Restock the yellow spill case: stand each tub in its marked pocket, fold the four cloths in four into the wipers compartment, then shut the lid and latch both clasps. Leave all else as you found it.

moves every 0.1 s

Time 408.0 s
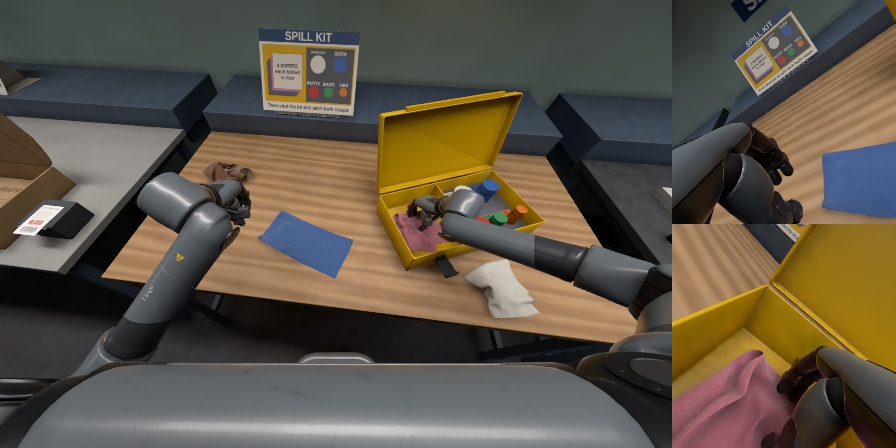C555 R572659363500600500471500596047t517515624i526579625m506578624r487540567e618575267 L444611333499600509506509401028t517475623i525431625m506431625r487460566e405610237 E500555

Rm500502500
Rt500504499i500497499m500498500
Rt500506500i499495500m500496501
Rm500496500
Rt500504500i500496500m500495500
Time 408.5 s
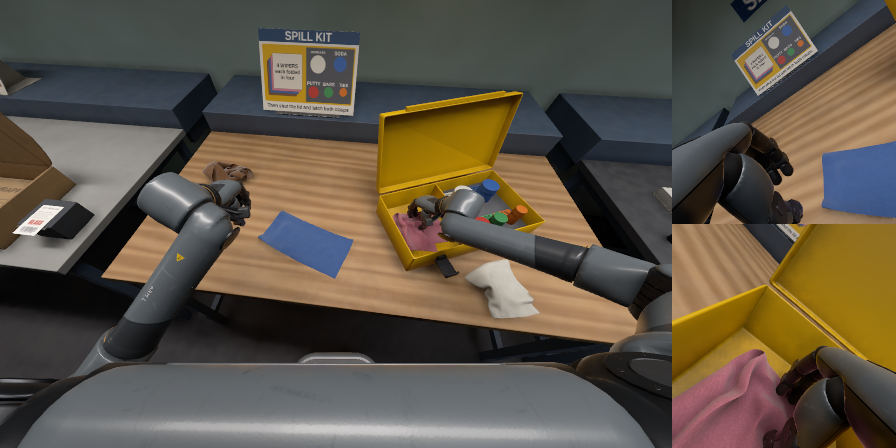C555 R572659363500600500471500596040t517518624i526575625m506575625r487540567e618575267 L444611333499600509506509401028t517475623i525431625m506431625r487460566e405610237 E500555

Rt500505500i499494500m500495500
Rt500505500m500495500
Rt500505500i499495500m500495500
Rt500506500i499494500m500495500
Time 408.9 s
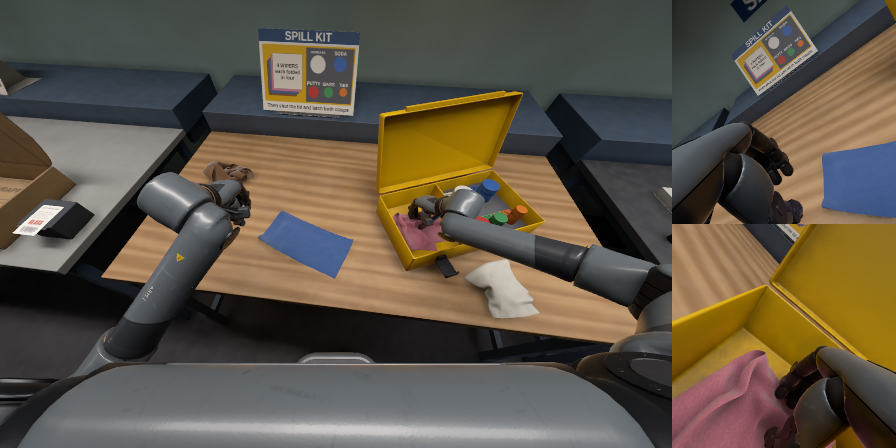C555 R572659363500600500471500596032t517521624i526570625m506569625r487540567e618575267 L444611333499600509506509401028t517475623i525431625m506431625r487460566e405610237 E500555

Rt500506500i499494500m500495500
Rt500507500i499493500m500495500
Rt500507500i499493500m500495500
Rt500508499i499493499m500495500
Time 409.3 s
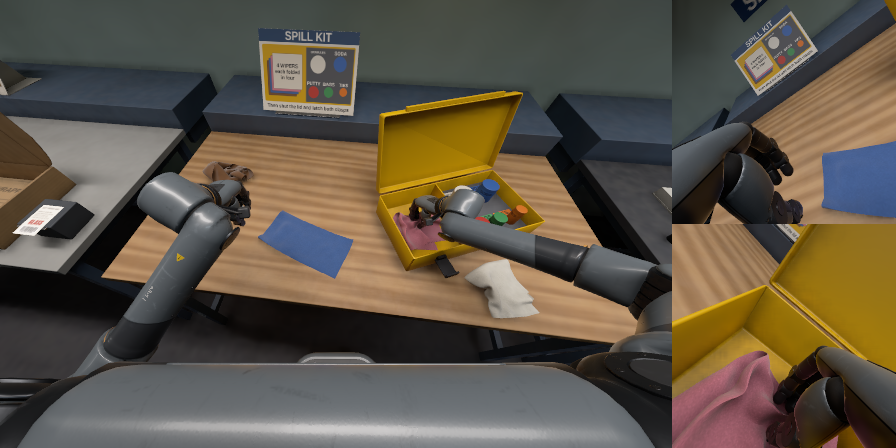C555 R572659363500600500471500596019t516527625i525562625m506562625r487540567e618575267 L444611333499600509506509401028t517475623i525431625m506431625r487460566e405610237 E500555

Rt500509499i499492499m500495500
Rt501508499i499493499m500495500
Rt501507500i499494500m500494500
Rt501507500i499494500m500494500
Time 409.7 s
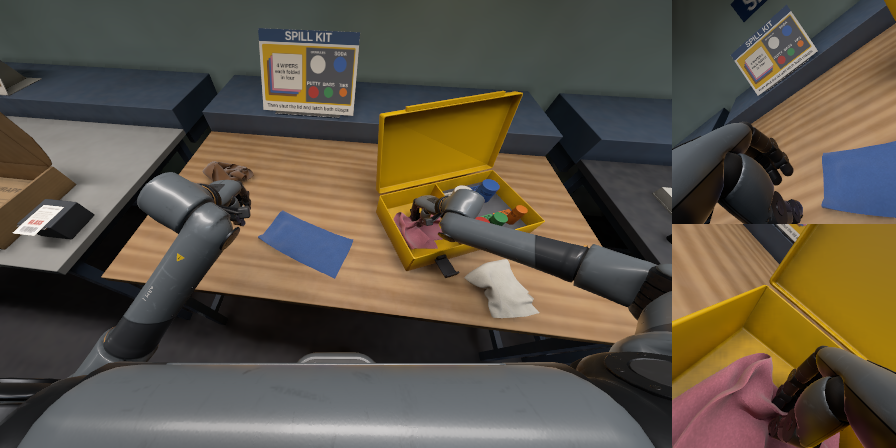C555 R572659363500600500471500596008t516532624i524555625m506557625r487540567e618575267 L444611333499600509506509401028t517475623i525431625m506431625r487460566e405610237 E500555

Rt501502499i499494499m500494499
Ri499493498m500494499
Rm500494500
Rt500505499i500498499m500499499
Rt501510498i500498499m500499498r500500499 L500500500
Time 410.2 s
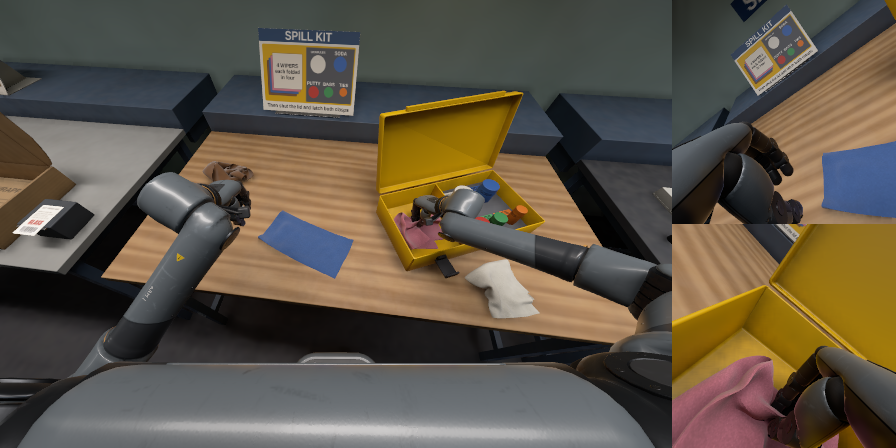C555 R572659363500600500471500596004t516530624i524551625m506551625r487540567e618575267 L444611333499600509506509401028t517475623i525431625m506431625r487460566e405610237 E500555

Rt501514497i500496499m500497498r500500497
Rt502515496i499494498m500495498
Rr500500497
Rt502514496i499493497r500500497
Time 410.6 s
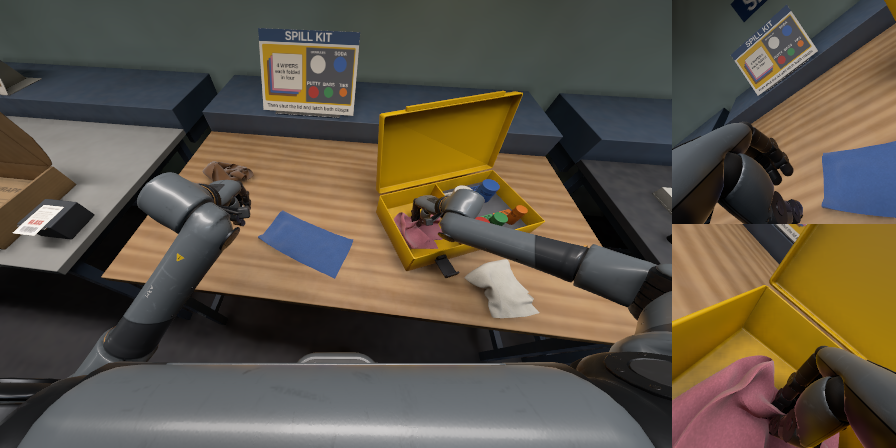C555 R572659363500600500471500596002t516533624i524552625m506552625r487540564e618575267 L443611333499600509506509401028t517475623i525431625m506431625r487460566e405610237 E500555

Rr500500497
Rm500495497r500500497
Rr500500497
hold
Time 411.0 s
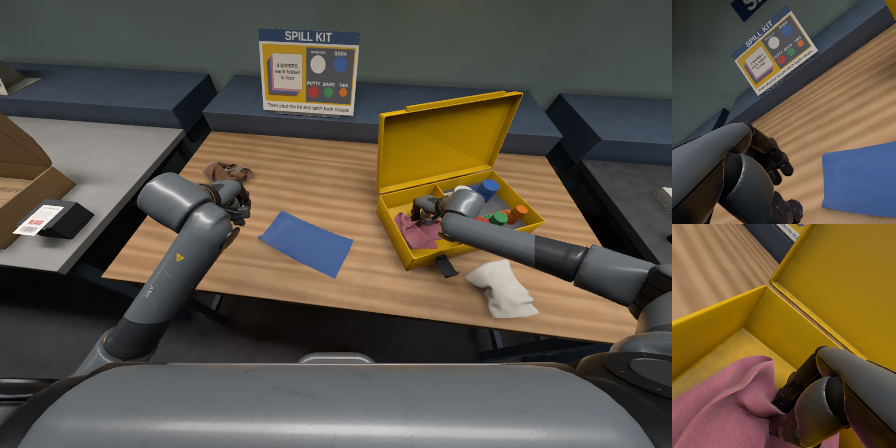C555 R572659363500600500471500596002t516533624i524552625m506552625r487540559e618575267 L443611333499600509506509401028t517475623i525431625m506431625r487460566e405610237 E500555

Rr500501498
hold
Rr500501499
Rr500501499
Rr500501499
Rr500501499
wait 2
R500499499t502519494i499490496m500493496
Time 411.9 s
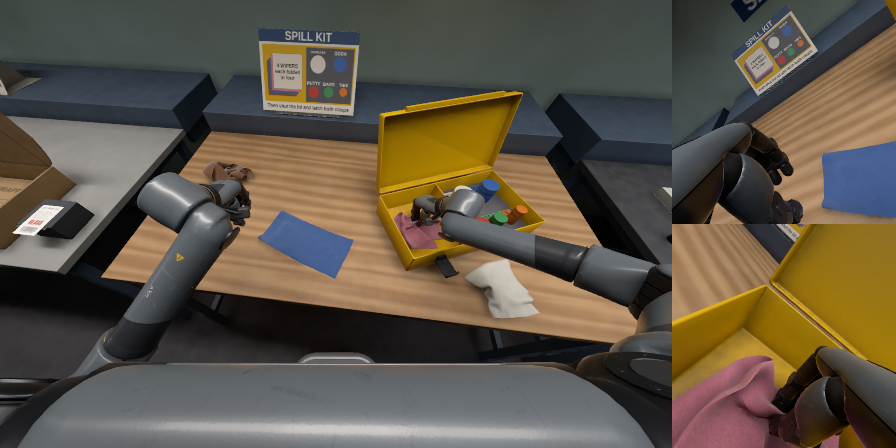C555 R572659363500600500471500596002t516533624i524552625m506552624r486543556e618575267 L443611333499600509506509401028t517475623i525431625m506431625r487460566e405610237 E500555

R500495499t502520493m500492496
R501492500
R500490501
R500490500i499489496
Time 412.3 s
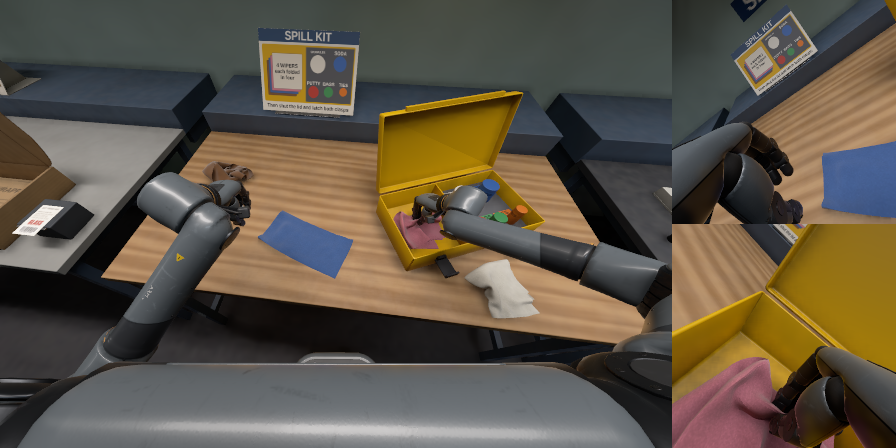C555 R572655363500600500471500596002t516534624i524552625m506552624r486543556e619573266 L443611333499600509506509401028t517475623i525431625m506431625r487460566e404610237 E500555

R500490499
R500490499
R500488498
R501485497
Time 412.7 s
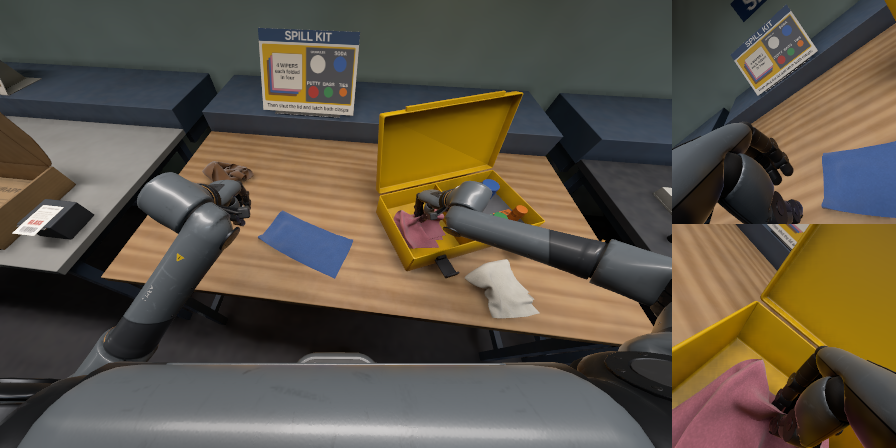C555 R572650362500600500471500596002t516533624i524551625m506552624r486543556e620570265 L443611333499600509506509401028t517475623i525431625m506431625r487460566e404610237 E500555

R501481496
R501480496
R501480497
R501480497
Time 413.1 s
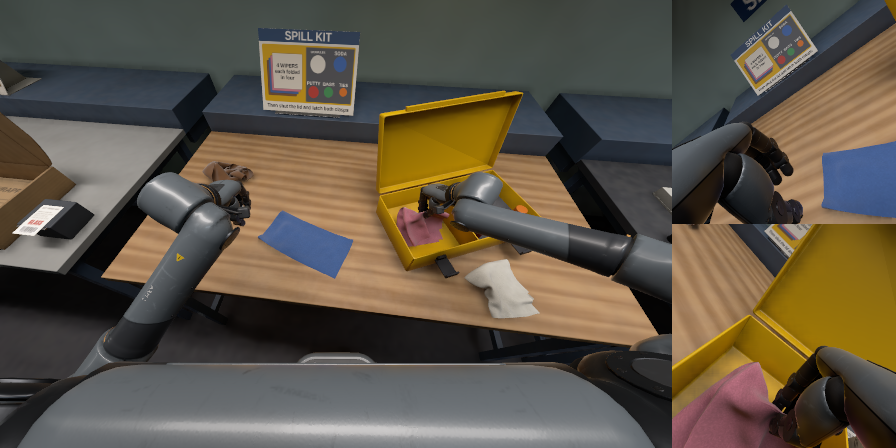C555 R573643361500600500471500596002t516533624i524551625m506552624r486543556e623565264 L443611333499600509506509401028t517475623i525431625m506431625r487460566e405610237 E500555

R501481496
R501484497
R501488498
R500493499
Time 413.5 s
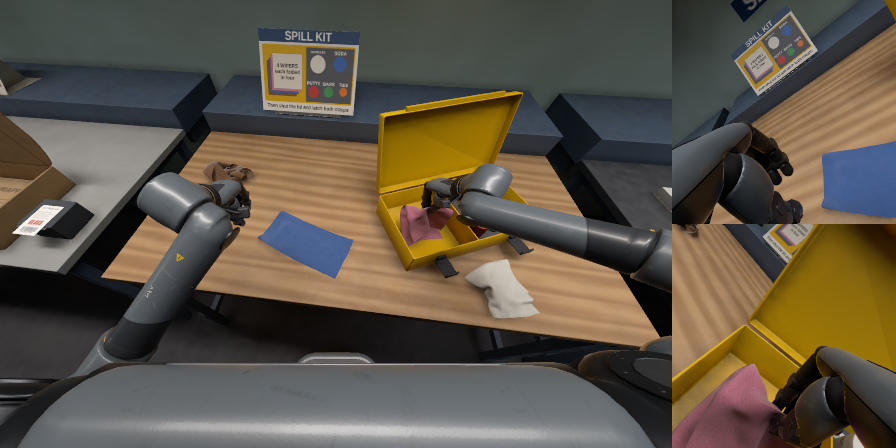C555 R573636359500600500471500596002t516533624i524551625m506552624r486543556e624560262 L443611333499600509506509401028t517475623i525431625m506431625r487460566e405610237 E500555

hold
hold
hold
hold
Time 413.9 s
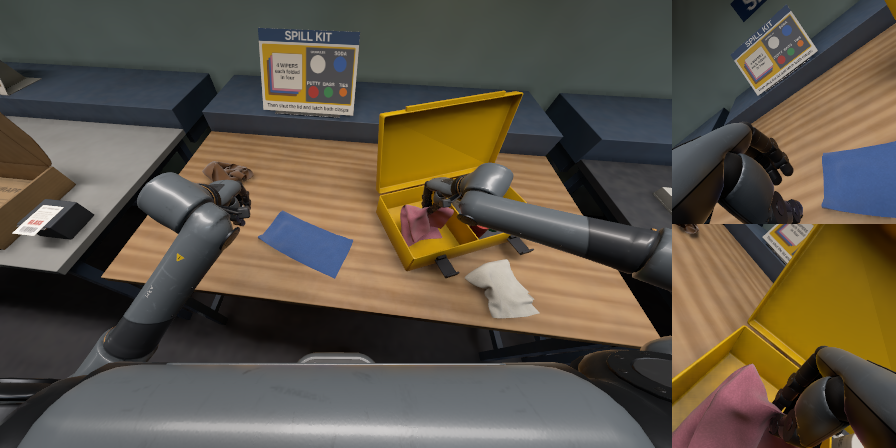C555 R573636359500600500471500596002t516533624i524551625m506552624r486543556e624559262 L443611333499600509506509401028t517475623i525431625m506431625r487460566e404610237 E500555

hold
hold
Re500509496
Re499521492
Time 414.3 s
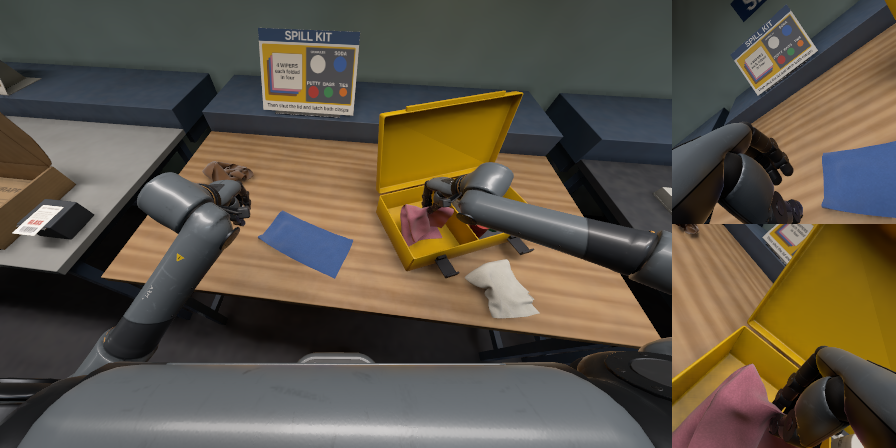C555 R573635359500600500471500596002t516533624i524551625m506552624r486543556e624561261 L443611333499600509506509401028t517475623i525431625m506431625r487460566e405610237 E500555

Re498526490
Re496528490
Re494530490
Re492531490
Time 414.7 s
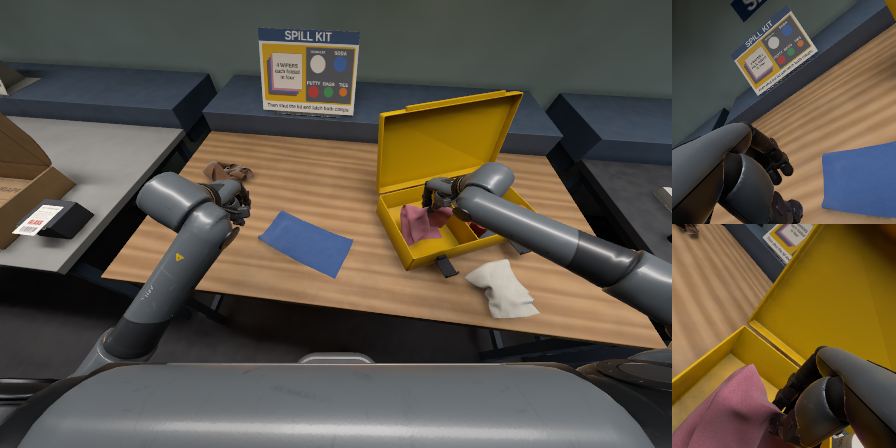C555 R573635359500600500471500596002t516533624i524551625m506552624r486543556e623573257 L443611333499600509506509401028t517475623i525431625m506431625r487460566e404610237 E500555

R499500500e489533491
Re485536491
Re482536491
Re479536493
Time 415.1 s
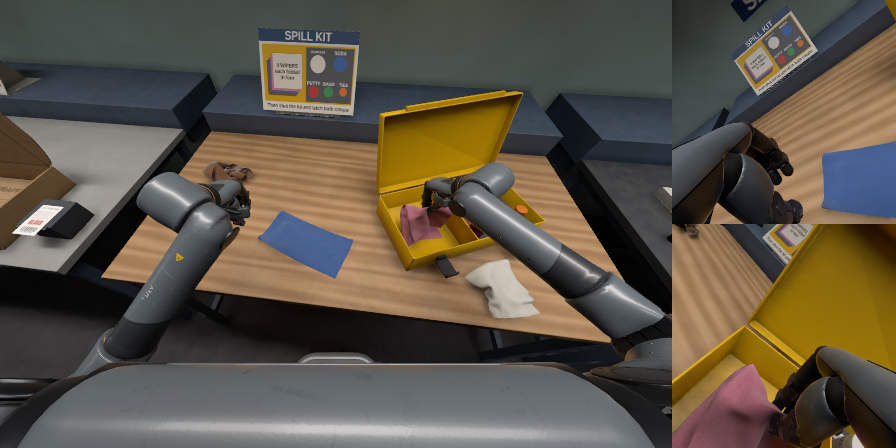C555 R573635359500600500471500596002t516533624i524551625m506552624r486543556e617588253 L443611333499600509506509401028t517475623i525431625m506431625r487460566e404610237 E500555

R500499500e479532494
R501494499e488517497
R501487499
R501480498
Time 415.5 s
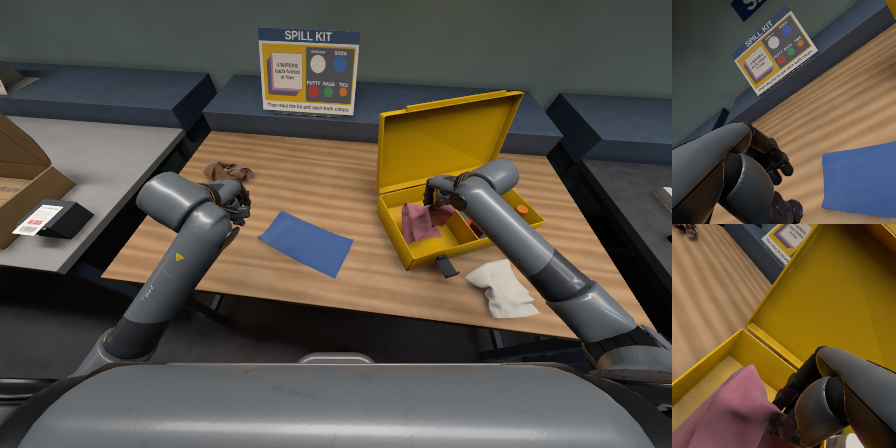C555 R573632359500600500471500596002t516533624i524551625m506552624r486543556e611595252 L443611333499600509506509401028t517475623i525431625m506431625r487460566e404610237 E500555

R502473497
R504465496
R505460495
R510459492500501500500
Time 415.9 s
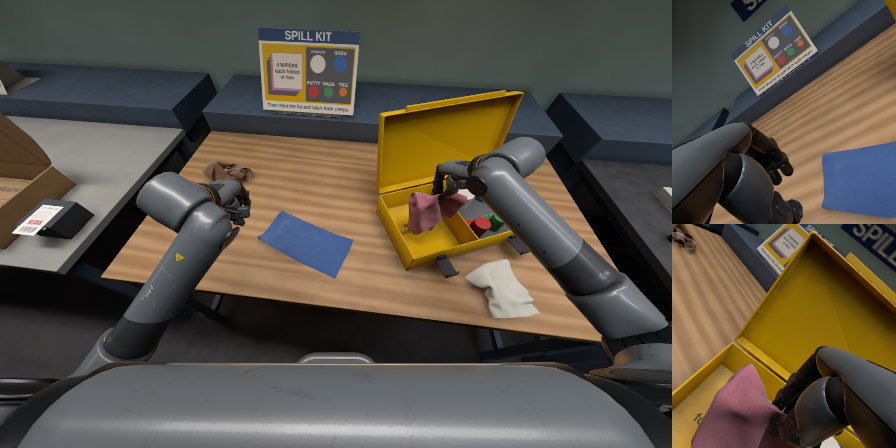C555 R576616357500600500472500596002t516533624i524551625m506552624r486543556e615591252 L443611333499600509506509401028t517475623i525431625m506431625r487460566e404610237 E500555

R517462488500502500500
R526472482499504500500
R533482479499505500500
R537491477500506500500t503520493
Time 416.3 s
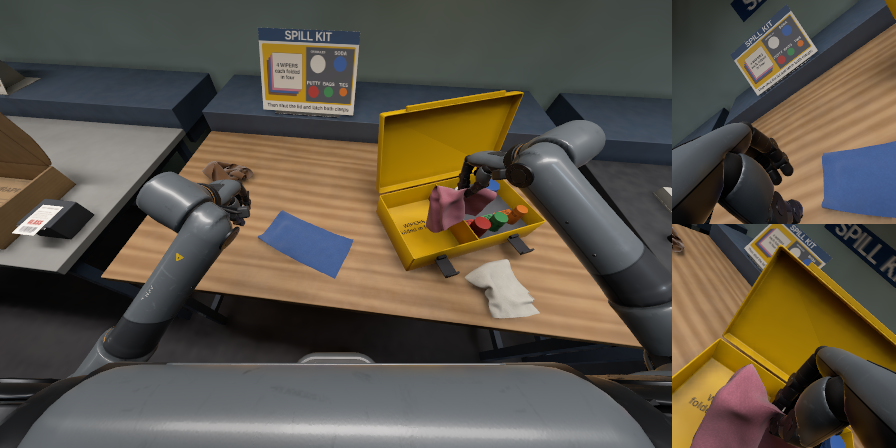C555 R588605349500600500478500597002t516533624i524551625m506552624r486543556e620585245 L443611333500600509506509401028t517475623i525431625m506431625r487460566e404610237 E500555

R539497477500506500500
R539501477499507500500
R539501477499507500500
R539501477499507500500
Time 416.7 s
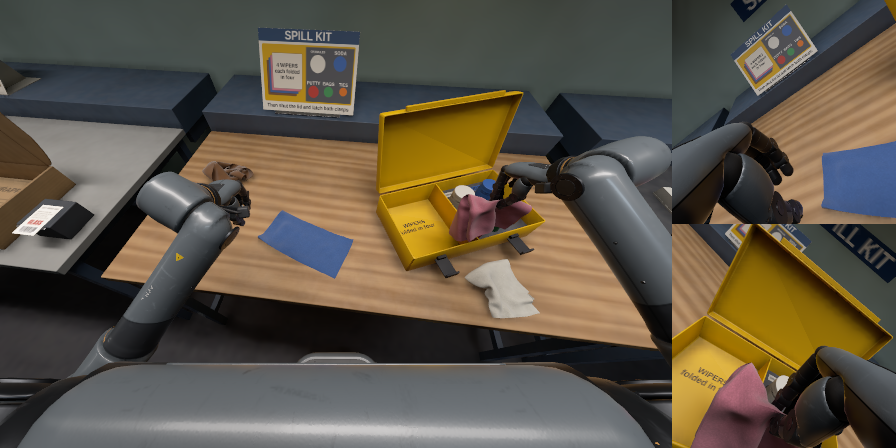C555 R603605340500600500487500599002t516533624i524551625m506552624r486543556e621585232 L443611333500600509506509401028t517475623i525431625m506431625r487460566e404610237 E500555

R539501477500506499500
R539500477500506499500
R539500476499507500500
R539501476499507500500
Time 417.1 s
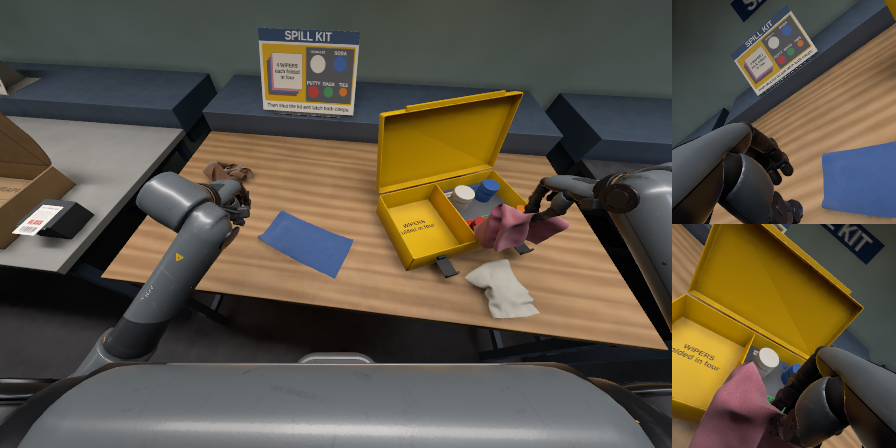C555 R622606329500600500498500600002t516534624i524551625m506552625r486543556e619586221 L443611333500600509506509401028t517475623i525431625m506431625r487460566e404610237 E500555

R539501476500507499500
R537501475500506499500
R536502473499506500500
R534504471499506500500
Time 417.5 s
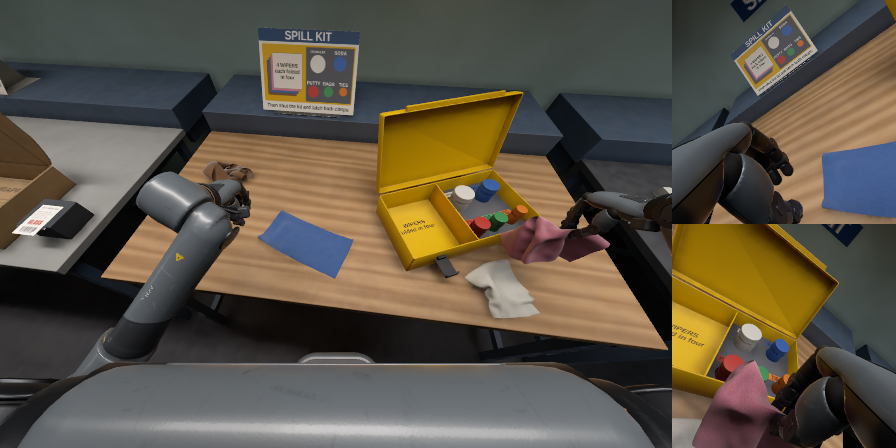C555 R638607317500600500507500600002t515534624i524551625m506552625r486543556e616587212 L443611333500600509506509401028t517475623i525431625m506431625r487460566e404610237 E500555

R532505469500506500500
R529506467500506500500
R528507464499505499500
R525508463499504499500m500491496
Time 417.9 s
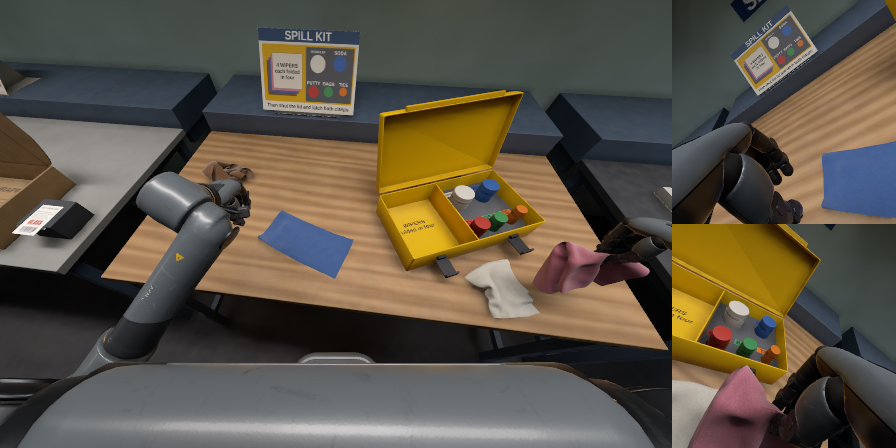C555 R649609304500600500514500599002t515534624i524551625m506552625r486543556e612588203 L443611333499600509506509401028t517475623i525431625m506431625r487460566e404610237 E500555

R522509462500504500500
R520510461500504500500
R520510460499504500500
R519509461499504500500
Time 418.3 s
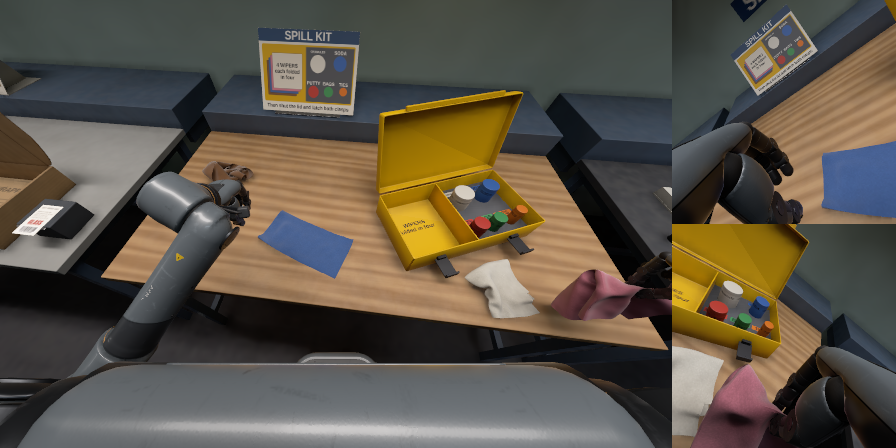C555 R659613287500600500520500598001t515533624i524551625m506552625r486543556e605589194 L443611333499600509506509401028t517475623i525431625m506431625r487460566e404610237 E500555

R519510461500504500500e484507488
R519511460500504500500e484507490
R519513462499504500500
R517520468498503500500
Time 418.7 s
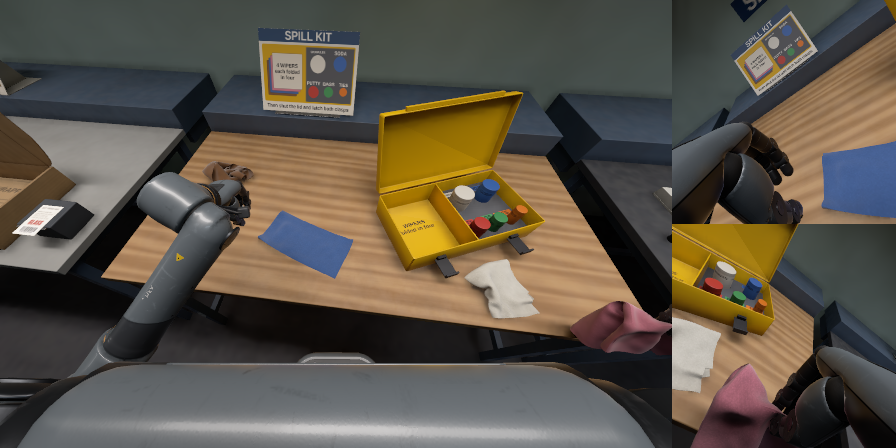C555 R668620269500600500527500596001t515533624i524551625m506552625r486543556e599591189 L443611333499600509506509401028t517475623i525431625m506431625r487460566e404610237 E500555

R513527476497503501500
R508530489496502501500
R504529499496500501500
R501527504497500501500
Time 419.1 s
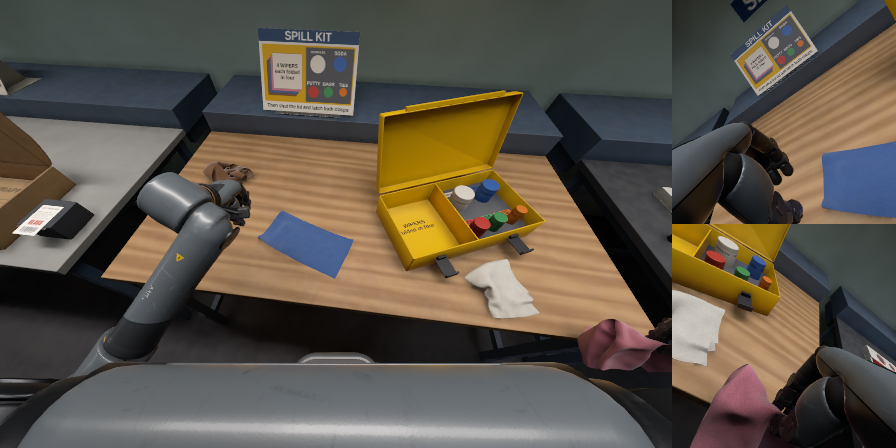C555 R671632264498600495528506596001t515533624i524551625m506552625r486543556e598593189 L443611333499600509506509401028t517475623i525431625m506431625r487460566e404610237 E500555

R501524505497500500500
R501522508
R501520512499500500500
R501518515
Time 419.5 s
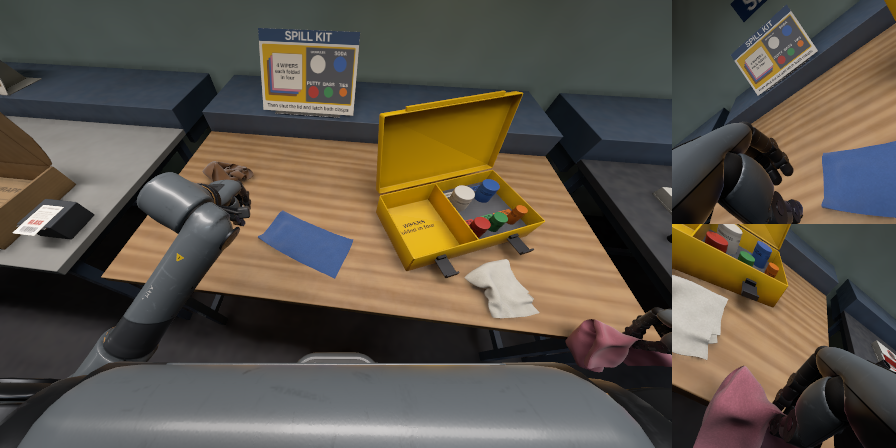C555 R672642268498600492528508596001t515533624i524551625m506552625r486543556e599595193 L443611333499600509506509401028t517475623i525431625m506431625r487460566e404610237 E500555

R502515517499500500500
R502513517
R502511517
R502511517
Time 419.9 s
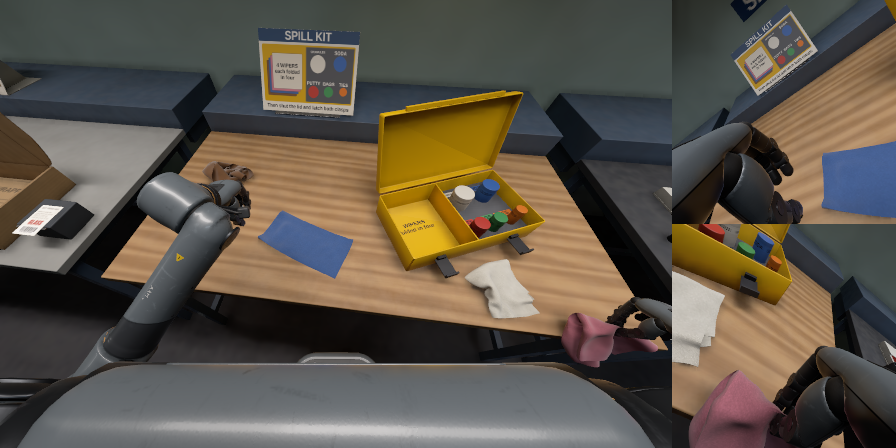C555 R672647275497600491528509596001t515533624i524551625m506552625r486543556e601597198 L443611333499600509506509401028t517475623i525431625m506431625r487460566e404610237 E500555

R502511517
R502512516
R502511516
R502511517
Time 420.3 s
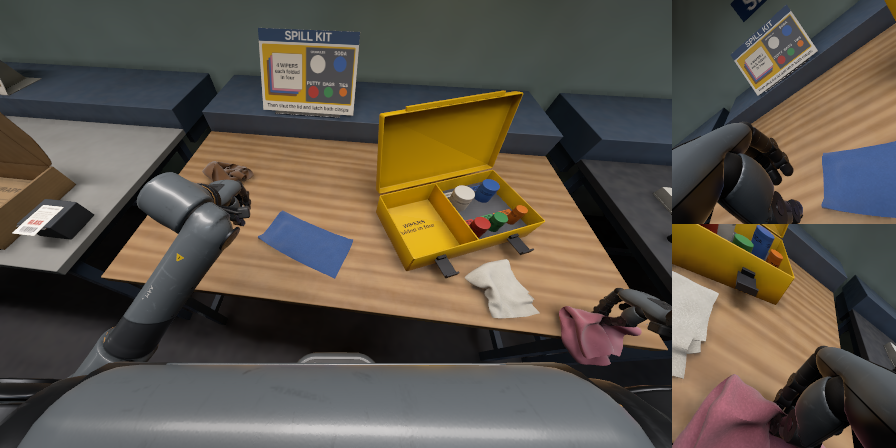C555 R673653283497600491528509596001t515533624i524551625m506552625r486543556e603599204 L443611333499600509506509401028t517475623i525431625m506431625r487460566e404610237 E500555

R502511516
R501509513
R500506509
R500503505
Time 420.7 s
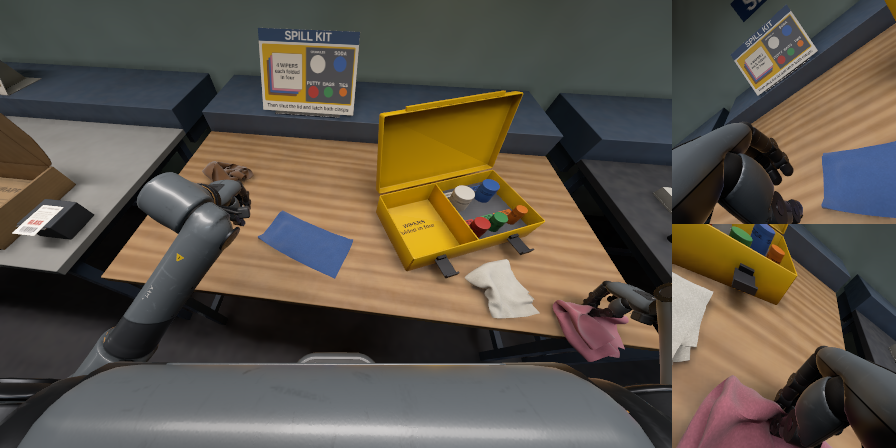C555 R674656288498600491528509596001t515533624i524551625m506552625r486543556e604600209 L443611333499600509506509401028t517475623i525431625m506431625r487460566e404610237 E500555

hold
hold
hold
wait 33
R500500503
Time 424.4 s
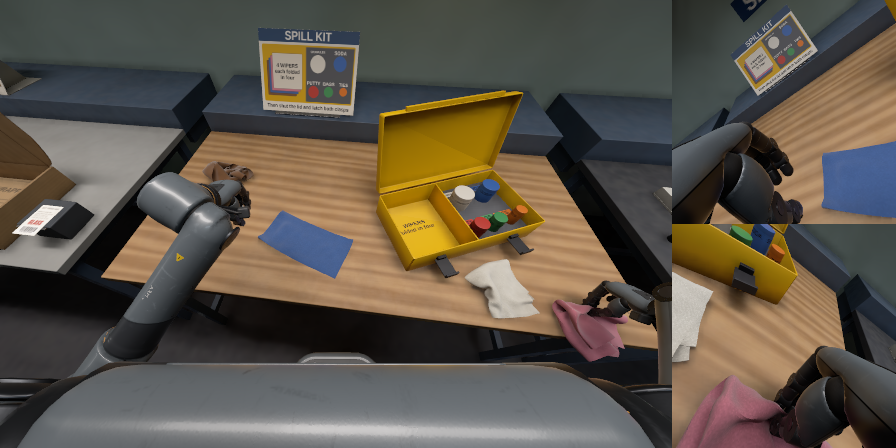C555 R674656288498600491528509596001t515533624i524551625m506552625r486543556e604600209 L443611333499600509506509401028t517475623i525431625m506431625r487460566e404610237 E500555

R500500507
R501501509
R501501510
R501500509
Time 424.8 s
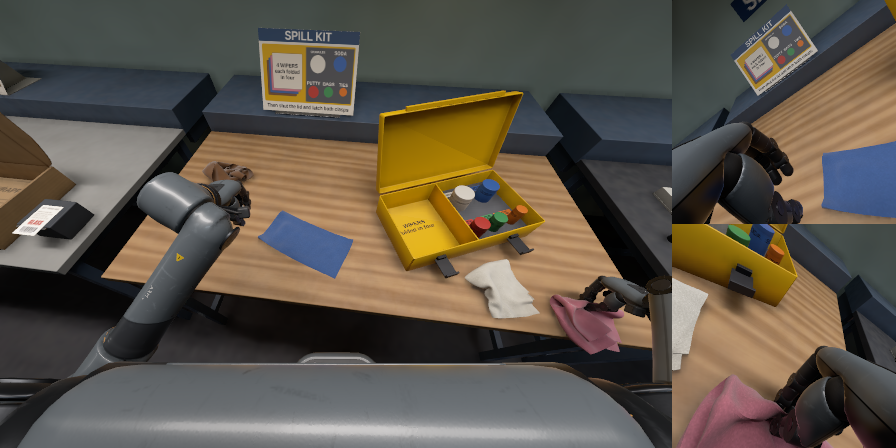C555 R674657292498600491528509596001t515533624i524551625m506552625r486543556e605600212 L443611333499600509506509401028t517475623i525431625m506431625r487460566e404610237 E500555

R501500507
R500500504
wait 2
R500500500
hold
Rt503513496i500497499m500498498r500499502
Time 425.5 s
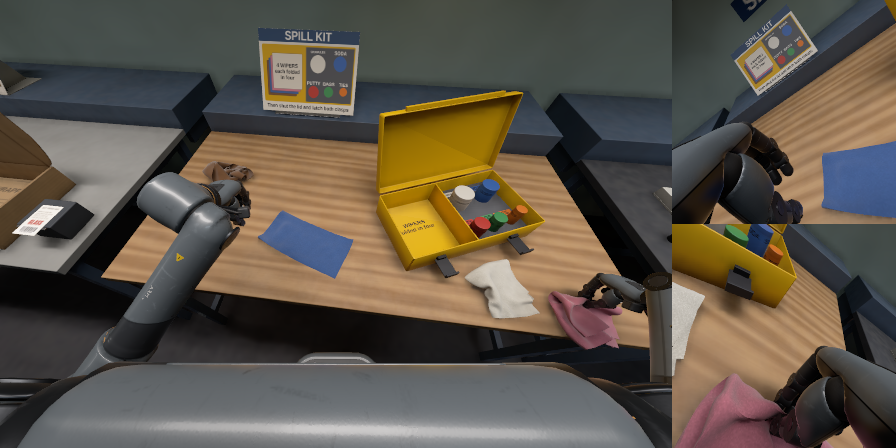C555 R674657294498600491528509596001t515533624i524551625m506552625r486543556e606600214 L443611333499600509506509401028t517475623i525431625m506431625r487460566e404610237 E500555

R500499501t502499499i501510501m500511500r500499505
R500498501t502490500i502518501m500519500r500498509
R500498501t501487500i502519499m500518500r500499508
R500498501m500510500r500499505
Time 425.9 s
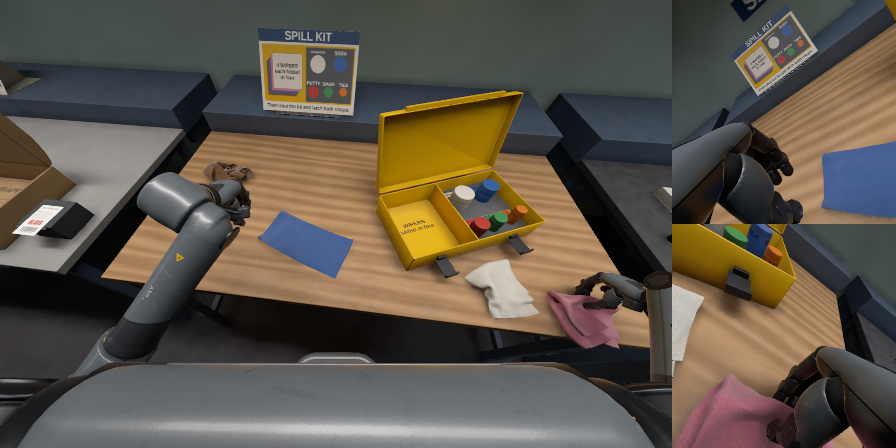C555 R674656294498600491528509596025t517526624i525567626m506569625r487540565e606600214 L443611333499600509506509401028t517475623i525431625m506431625r487460566e404610237 E500555

R500497500i501505499
R500494499t500499500
R500491499
R500486499
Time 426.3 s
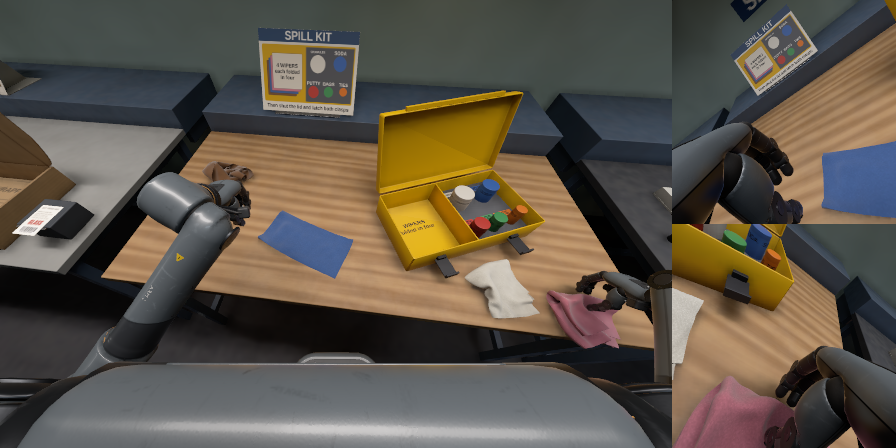C555 R674654294498600491528509596034t517522623i526572625m506572625r487540567e606600213 L443611333499600509506509401028t517475623i525431625m506431625r487460566e404610237 E500555

R499482498
R499480498
R499480497
R499480497501499500500
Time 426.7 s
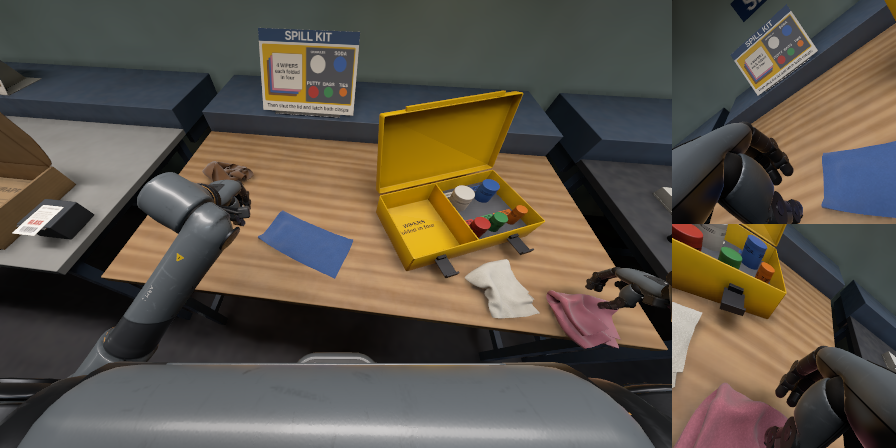C555 R674646293498600491528509596034t517522624i526572625m506572625r487540567e607598211 L443611333499600509506509401028t517475623i525431625m506431625r487460566e404610237 E500555

R498480497
R497481496501498500500
R496481496501497500500
R495480496501497500500
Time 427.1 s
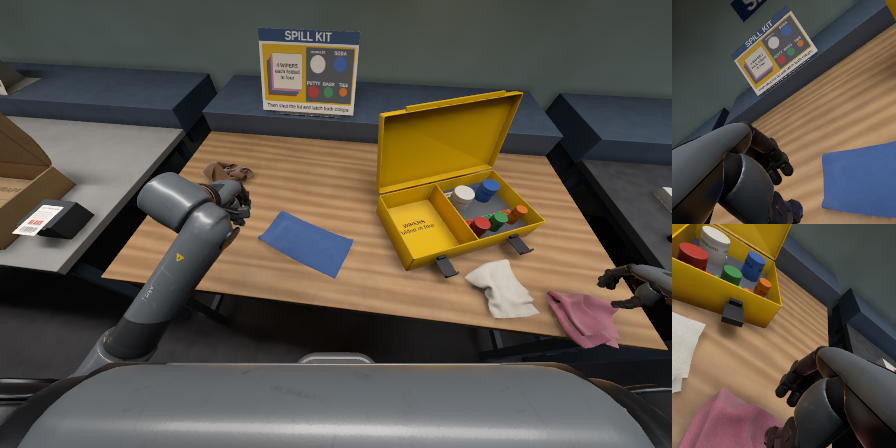C555 R673637292499600493525507597034t517522624i526572625m506572625r487540567e608596208 L443611333499600509506509401028t517475623i525431625m506431625r487460566e404610237 E500555

R493479495502496500500
R492475494503495500500
R491471493503494500500
R492471493503494500500
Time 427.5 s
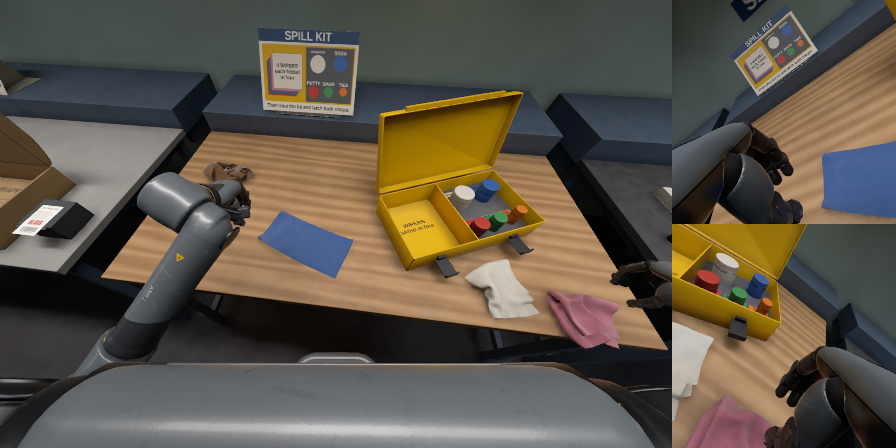C555 R670628289500600497519504598034t517522624i526572625m506572625r487540567e607594204 L443611333499600509506509401028t517475623i525431625m506431625r487460566e404610237 E500555

R493476494502494500500
R494483495501496500500
R496488497501497500500
R498494499
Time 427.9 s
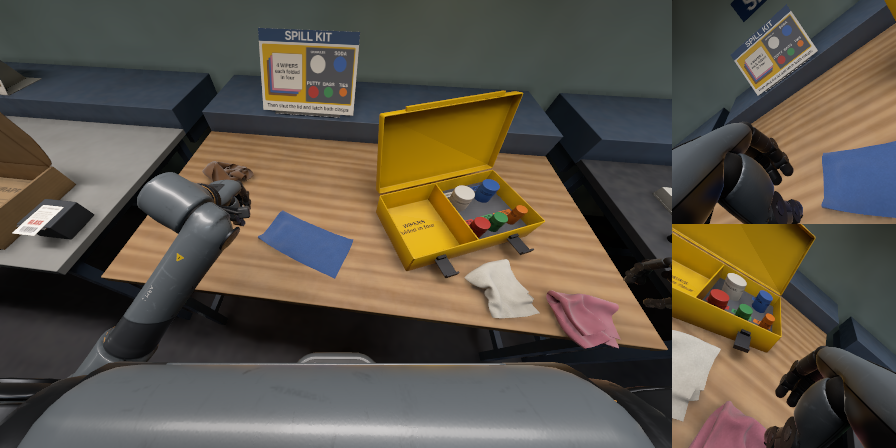C555 R667618287500600500512500599034t517522624i526572625m506572625r487540567e607593201 L443611333499600509506509401028t517475623i525431625m506431625r487460566e404610237 E500555

R500498500
hold
hold
R496500503t500494500i500505500m500505500 L500501500500499500500t500505500i500495500m500495500
R492499507501500500500t500491500i501509500m500509500 L501502500t500510500i501489500m500489500
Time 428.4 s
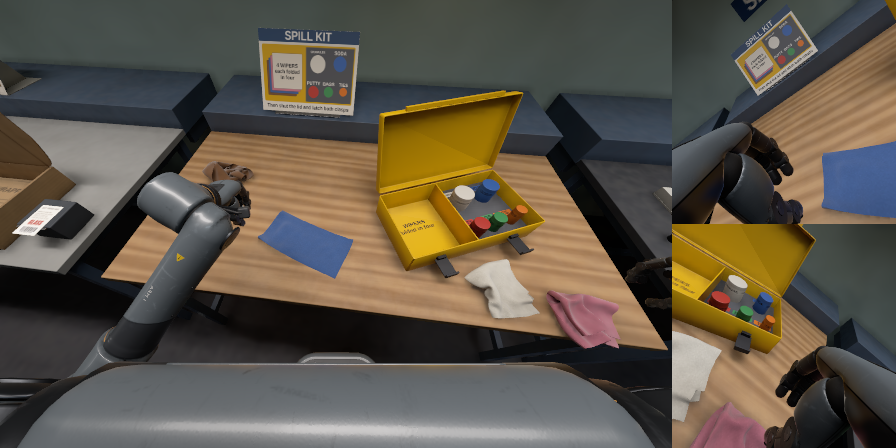C555 R666618287500600500511500599036t517521624i526573625m506573625r487540567e607593201 L443611333499600509506509401030t517476623i526430625m506430625r487460566e404610237 E500555

R487499513502499500500t500492500 L502502499500498499500t500511500i501489500m500489500
R482499517502498500500 L502502499501497499500
R476498522502498500500 L503503499501497499500
R471498527503497500500 L504504499500496499500
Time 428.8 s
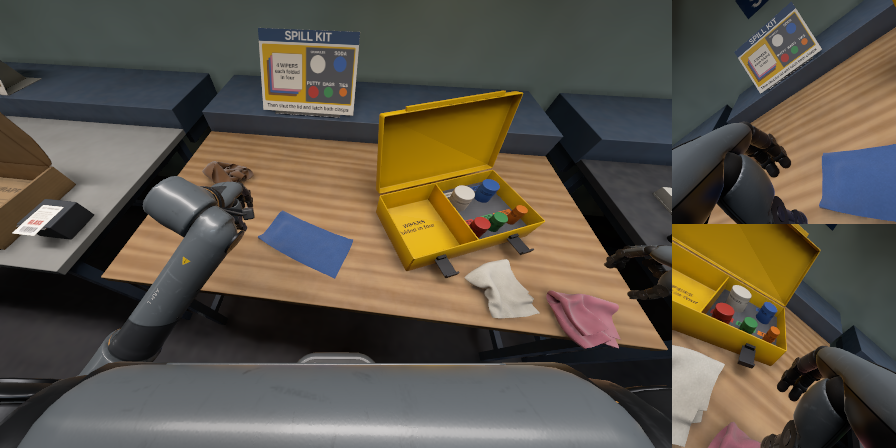C555 R659617295500600503509497600051t517513624i527581625m506581625r487540567e606595202 L445612332500600509510509401051t517487624i527419625m506419625r487460566e406611236 E500555

R468498531503497500500 L504505499500495499500
R466498532503497500500 L504505499501495499500
R464498533503497500500 L505506499501494498500
R464498533504496500500 L506507498501493498500
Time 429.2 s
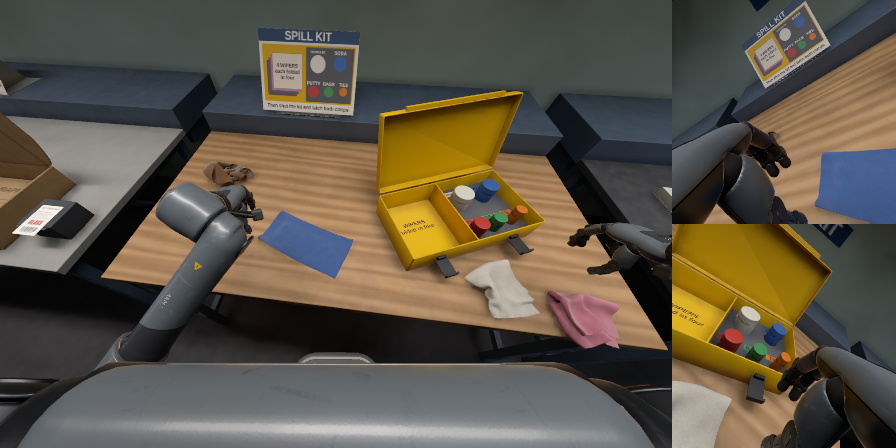C555 R644616308500600507505493600051t517513624i527581625m506581625r487540567e606597206 L447615332502599510518510402051t517487623i527419625m506419625r487460566e408612235 E500555

R464498533504496500500 L506508498500492498500
R465498532503497500500 L507508498500492497500
R463498532503496500500 L507508498501492497500
R462498530503495500500 L507509498501492498500
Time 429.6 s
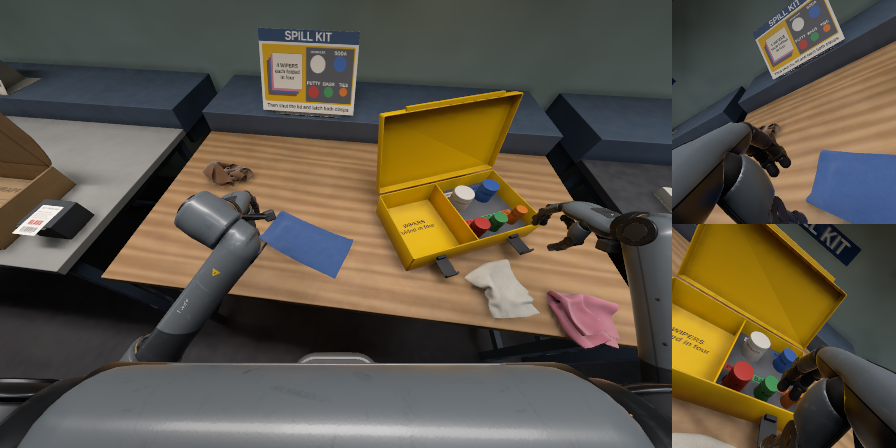C555 R628615323500599511499489599051t517513624i527581625m506581625r487540567e606600213 L450618331504599511530510405051t517487623i527419625m506419625r487460566e412614234 E500555

R461498527503494500500 L508508497501492498500
R459499526502494500500 L508508497501491498500
R458500524502493500500 L507509498501491498500
R457500522502492500500 L507509498501492497500
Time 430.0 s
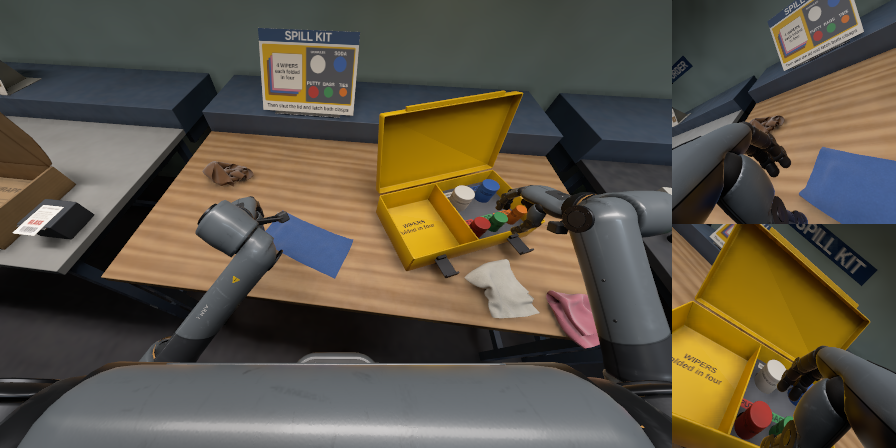C555 R611615335499599514490486598051t517513624i527581625m506581625r487540567e606602221 L453622330505599514542510410051t517487623i527419625m506419625r487460566e416617233 E500555

R456500519501491500500 L507508498501492497500
R454501516500490500500 L507508497501492498500
R453502513500490500500 L508508498501491498500
R453502512499489500500 L508509498500491497500
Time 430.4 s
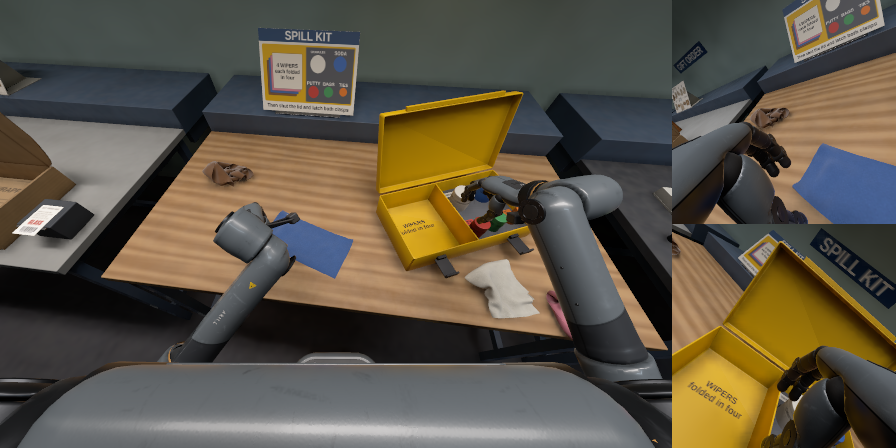C555 R593615341498599514477485596051t517513624i527581625m506581625r487540567e606604229 L456625329507599516552510415051t517487623i527419625m506419625r487460566e421618232 E500555

R453502510499488500500 L507508498501492497500
R453502509499488500500e495504523 L507508497501492498500
R452502509499488500500 L507508497501492498500
R452502509499488500500 L508508498501491498500
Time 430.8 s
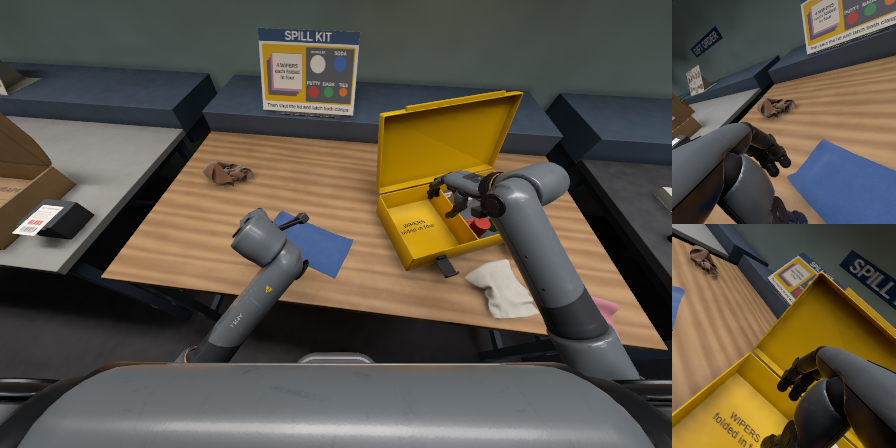C555 R570616346496599512459488590051t517513624i527581625m506581625r487540567e605605239 L460629328509598518564508424051t517487623i527419625m506419625r487460566e426620231 E500555

R453502509499488500500 L508509498500491498500
R453502509498488500500 L508509498500492497500
R452503508498489500500 L507509497501492497500
R452505508498489501500 L507509497501492498500
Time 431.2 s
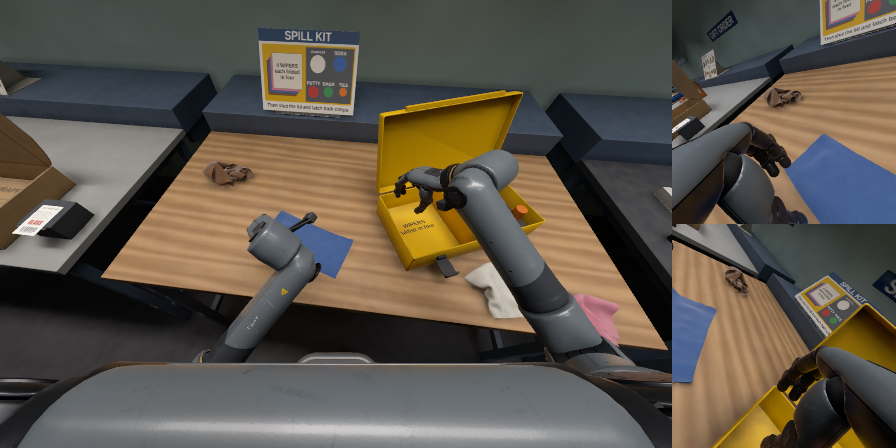C555 R549617350495600508443490582051t517513624i527581625m506581625r487540567e601605251 L463633327511597520574506433051t517487623i527419625m506419625r487460566e431621230 E500555

R453507508498488501500 L507511498501492498500
R454508508497487501500 L508514500501493498500
R454510508496488502500 L507516502501494498500
R454512508496488502500 L506517503500496499500e503501501
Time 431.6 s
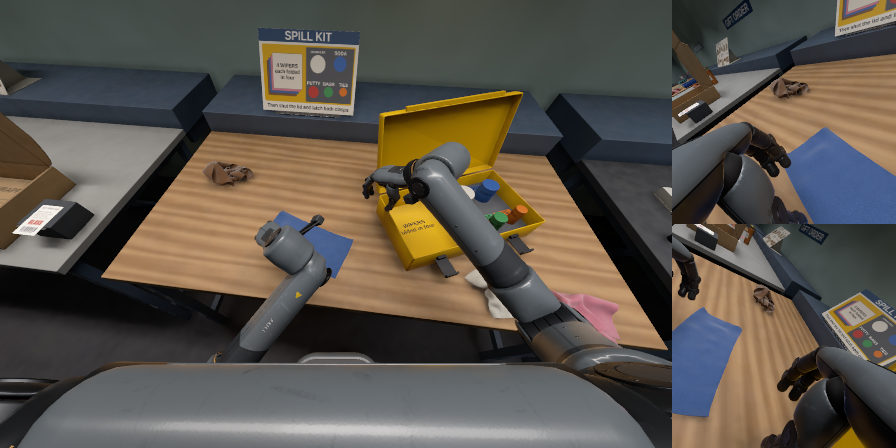C555 R529621353493600502430493571051t517513624i527581625m506581625r487540567e594605264 L466638327511597523581505441051t517487623i527419625m506419625r487460566e435622229 E500555

R453514508496488503500 L504516503500497499500
R454515507495488503500 L502514503
R455516506494488503500e471499524 L502513503
R456518506494488503500 L502511503
